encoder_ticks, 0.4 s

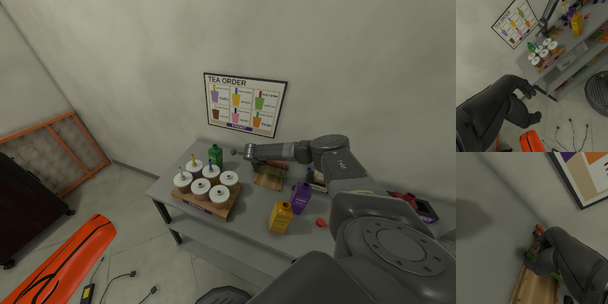R joints 71 54 -102 74 44 -67 92, 507 -490 27, -15 -11 -98, 59 -81 0, 8, tips 15 30 125, 15 63 126, 6 44 74, -10 41 66, -22 40 59. L joints 56 77 -24 114 112 -88 -21, 350 313 379, 0 0 -100, -50 87 0, 37, tips 15 -20 124, 24 -73 125, 7 -73 125, -10 -40 66, -22 -39 60. Torso joints 361. Base. Head -30 40. Camera 67 -42 663, 66 -38 -65, -50 -87 0
2859,2657,891,2886,2546,1282,3091,8,15,30,125,15,63,126,6,44,74,-10,41,66,-22,40,59,2680,2926,1776,3349,3318,1052,1807,37,15,-20,124,24,-73,125,7,-73,125,-10,-40,66,-22,-39,60,361,0,0,2048,1706,2503

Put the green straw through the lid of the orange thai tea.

2859,2658,891,2886,2546,1281,3091,0,15,38,125,16,54,126,6,44,73,-10,41,66,-21,40,59,2680,2926,1776,3349,3318,1052,1807,37,15,-21,124,24,-73,125,7,-73,125,-10,-40,65,-21,-39,60,361,0,0,2048,1706,2503
